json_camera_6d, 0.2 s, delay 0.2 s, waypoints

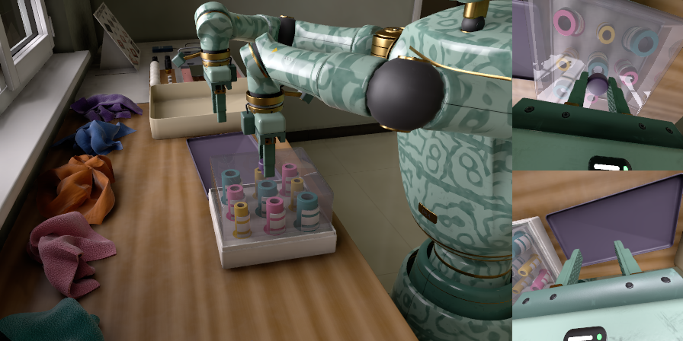R -90 -141 1083, 2 88 48, -25 -46 85, 53. L 21 -9 870, 3 88 48, 20 47 -86, 31. Base. Camera 552, -2 -88 -47
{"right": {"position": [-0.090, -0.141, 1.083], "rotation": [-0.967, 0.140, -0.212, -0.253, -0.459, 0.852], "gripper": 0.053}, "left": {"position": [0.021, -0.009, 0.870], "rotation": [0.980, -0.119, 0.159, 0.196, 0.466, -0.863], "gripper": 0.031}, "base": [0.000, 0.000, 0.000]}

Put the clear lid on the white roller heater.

{"right": {"position": [-0.089, -0.141, 1.083], "rotation": [-0.966, 0.140, -0.217, -0.258, -0.458, 0.851], "gripper": 0.054}, "left": {"position": [0.022, 0.001, 0.875], "rotation": [0.979, -0.116, 0.167, 0.202, 0.461, -0.864], "gripper": 0.021}, "base": [0.000, 0.001, 0.000]}
